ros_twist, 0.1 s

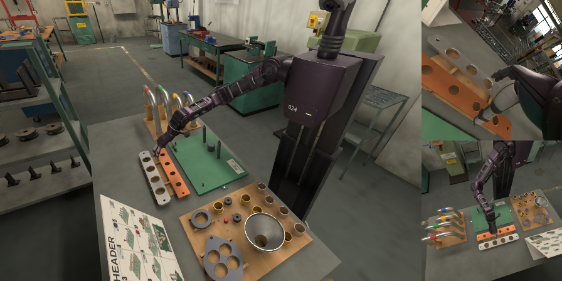R 465 -433 106, 0 -4 -100, 98 -21 1, 81, tips 13 -11 103, 20 89 104, 5 90 105, -9 34 56, -18 33 50. Base. Camera 785 266 741, -53 -60 -60, -76 65 1

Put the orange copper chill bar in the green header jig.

twist: {linear: {x: 0.003, y: 0.037, z: -0.042}, angular: {x: 0.07, y: 0.04, z: 0.02}}
gripper: {position: 0.081}
thumb: {thumb_x: 0.000, thumb_y: 0.000, thumb_z: 0.000}
index: {index_x: 0.000, index_y: 0.000, index_z: 0.000}
middle: {middle_x: 0.000, middle_y: 0.000, middle_z: 0.000}
ring: {ring_x: 0.000, ring_y: 0.000, ring_z: 0.000}
little: {little_x: 0.000, little_y: 0.000, little_z: 0.000}
cmd_vel: {linear: {x: 0.000, y: 0.000}, angular: {z: 0.00}}
